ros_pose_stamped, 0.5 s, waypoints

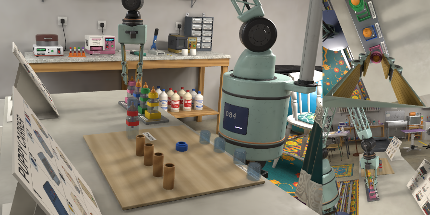R 375 -404 124, 0 -1 -100, 72 -69 0, 37. Base. Camera 1316 834 418, -65 -71 -26, -75 67 3
pose: {position: {x: 0.3747, y: -0.4041, z: 0.1243}, orientation: {x: 0.919, y: 0.394, z: -0.003, w: 0.004}}
gripper: {position: 0.0367}
base: {forward: 0.0000, left: 0.0000, turn_left: 0.000}

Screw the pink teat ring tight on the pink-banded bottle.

pose: {position: {x: 0.3747, y: -0.4041, z: 0.1234}, orientation: {x: 1.000, y: -0.005, z: -0.004, w: 0.002}}
gripper: {position: 0.0331}
base: {forward: 0.0000, left: -0.0001, turn_left: 0.000}
